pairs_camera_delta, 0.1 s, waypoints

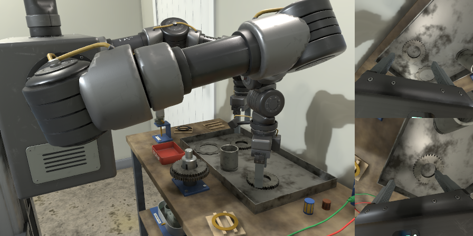R 233 152 791, 4 95 32, 36 -32 88, 104. L 245 27 1068, 5 94 32, -53 30 -79, 96. Base. Camera 465, -5 -95 -32

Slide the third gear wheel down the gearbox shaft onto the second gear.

R: position x=+9 y=-35 z=+9 | L: position x=+0 y=+1 z=+1 rotation rx=-0.5 ry=+0.2 rz=+0.3 | base forward=+0 left=+0 turn_left=+0.0
